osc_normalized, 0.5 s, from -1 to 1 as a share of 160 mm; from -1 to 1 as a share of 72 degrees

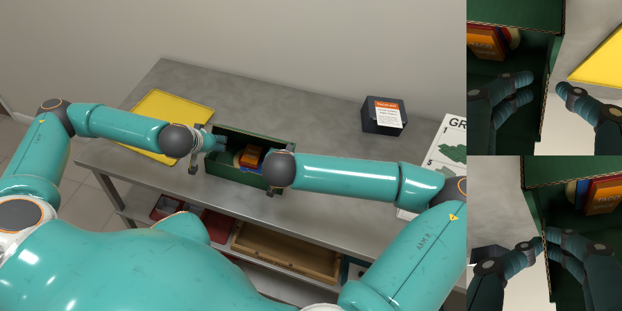R 475 -105 984, 69 1 -73, 6 100 7, 0, tips 0 -7 145, 12 7 146, -12 8 146. L 467 108 987, 68 -1 -73, -5 100 -6, 24, tips 0 21 145, 12 -20 146, -12 -20 146. Base. Camera -40 -137 1633, 58 21 -79, 34 -94 0

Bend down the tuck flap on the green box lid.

[0.000, 0.000, 0.000, 0.000, 0.000, 0.000, 1.00, 0.000, 0.000, 0.000, 0.000, 0.000, 0.000, 0.000, 0.000, 0.000, -0.139, 0.277, 0.204, -0.288, 0.185, 0.060, 0.62, 0.000, 0.000, 0.000, 0.000, 0.000, 0.000, 0.000, 0.000, 0.000, 0.000, 0.000, 0.000]
